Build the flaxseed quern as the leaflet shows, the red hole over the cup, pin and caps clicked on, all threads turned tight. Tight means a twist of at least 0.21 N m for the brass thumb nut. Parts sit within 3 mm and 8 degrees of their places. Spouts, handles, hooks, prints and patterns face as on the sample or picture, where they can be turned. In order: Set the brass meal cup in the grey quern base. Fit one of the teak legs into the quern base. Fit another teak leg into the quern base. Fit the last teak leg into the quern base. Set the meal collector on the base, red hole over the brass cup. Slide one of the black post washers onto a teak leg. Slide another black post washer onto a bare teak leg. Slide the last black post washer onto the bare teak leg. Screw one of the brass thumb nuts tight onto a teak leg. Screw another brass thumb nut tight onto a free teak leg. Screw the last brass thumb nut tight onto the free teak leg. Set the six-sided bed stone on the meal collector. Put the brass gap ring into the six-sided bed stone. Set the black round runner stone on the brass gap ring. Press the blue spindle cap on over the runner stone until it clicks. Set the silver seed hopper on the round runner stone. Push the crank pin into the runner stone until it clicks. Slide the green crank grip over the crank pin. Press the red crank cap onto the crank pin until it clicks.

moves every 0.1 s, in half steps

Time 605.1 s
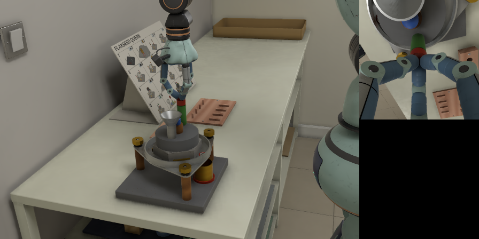C525 R496601510499600500456500590002t500491646i509505645m493504644e567489496

R498540499t500499501
R498542499t500503499i496497498m502499500
Rt500504498i495497497m503498499
Ri495497498
hold
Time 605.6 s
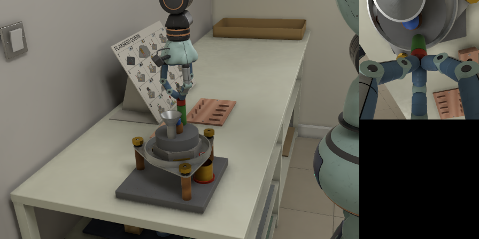C525 R496601510499600500456500590001t500492644i508507644m495503643e567489496

R499534502t500503500
R499516502t500498501i499498500m497501502
R499496502t500490502i507502502m490506503
R499492502t500485502i512506502m485509504
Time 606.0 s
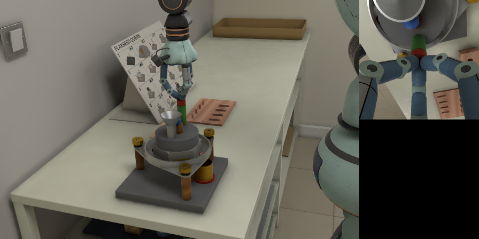C525 R496601510500600500456500590001t500491645i508506644m494503643e567489496

R500496500t500487501i512506502m485509503
R501506498m491505501
R500516500t500497500
R500520500
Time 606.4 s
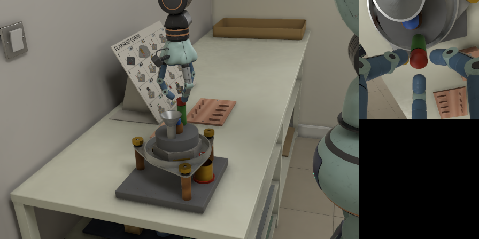C525 R496601510500600500456500590031t500476646i520512647m479512646e567489496

R500520500
R500512500
hold
hold
Rt500505500i496498500m508495500
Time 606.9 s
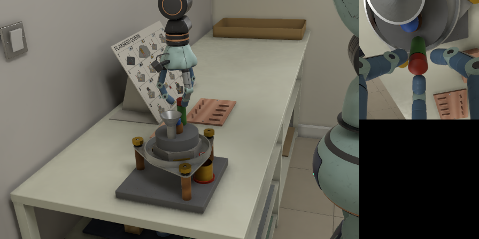C525 R496604510500600500456500590033t500476647i521512647m479512646e565490496

hold
Rt500505500i496498500m504498500
Rt500505500i495497500m501499500
Rt500499500m499500500
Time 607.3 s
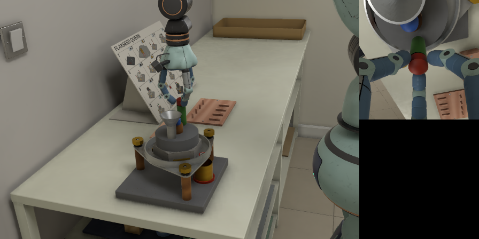C525 R496604510500600500456500590022t500481647i517510647m484510647e565490496

Rt500501499i499499499m503498499
Ri500500499
Ri501501499
Rm502499499
hold
Ri499500500
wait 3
R500498500
hold
R500498500
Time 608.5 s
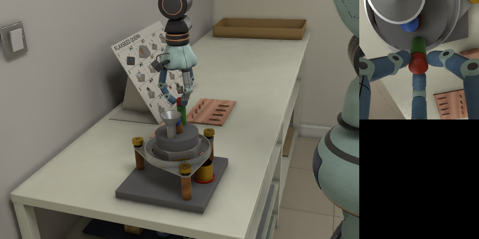C525 R496604510500600500456500590022t500480646i516510646m484509647e565490496

R500496500
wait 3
Rt500501500m501499500
Rt500499500i500499500m500501500
Rt500498500i502501500m498501500
Rt500496500i504502500m496502500
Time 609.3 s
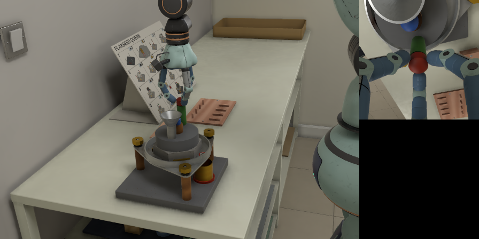C525 R496604510500600500456500590024t500479647i517510647m483510647e566490496

Rt500495500i506503500m494503500
hold
Ri503502500
hold
hold
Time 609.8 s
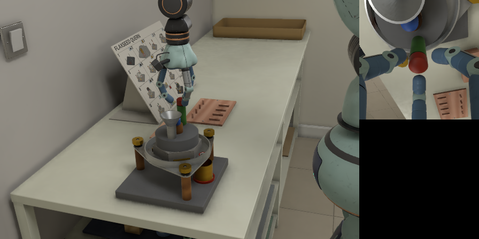C525 R496604510500600500456500590036t500474647i522513647m478513647e566490496

hold
R500490500
R500472500
R508458493500494500500t500488500i510506500m490506500
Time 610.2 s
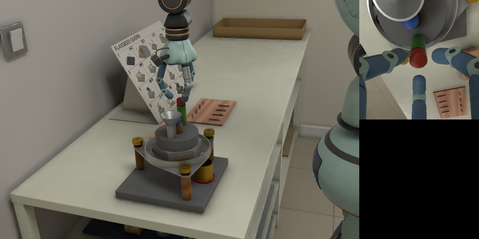C525 R496600510500600500456500590036t500474647i523513647m478513647e567489496

R520454481500486500500t500476500i520512500m480512500
R526460473500478500500t500475500i522513500m478513500
R527468476500470500500
R525474480500466500500
